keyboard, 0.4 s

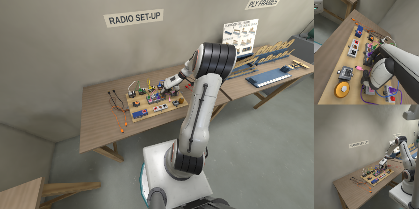R 102 673 571, 0 100 -4, -99 -1 -11, 15, tips 25 46 155, 22 103 163, 9 61 106, -14 57 94, -30 55 85. Base. Camera 714, 0 81 58, 100 0 0

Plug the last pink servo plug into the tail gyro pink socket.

> a2 r6 w24 x4 index 2 -11 -4
